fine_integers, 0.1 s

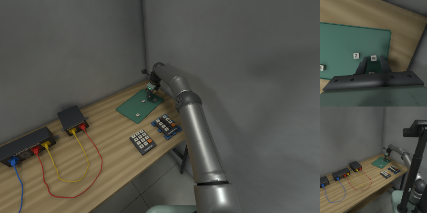R 782 229 38, 14 31 -94, 91 -41 0, 37. Base. Head 0 45. Camera 14 151 683, 71 0 -71, 1 -100 0
78179,22918,3780,-24502,-15881,-4325,3672,0,0,0,62,7835

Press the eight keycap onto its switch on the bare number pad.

78173,22913,3534,-24523,-15868,-4348,3672,-8,15,0,88,7806
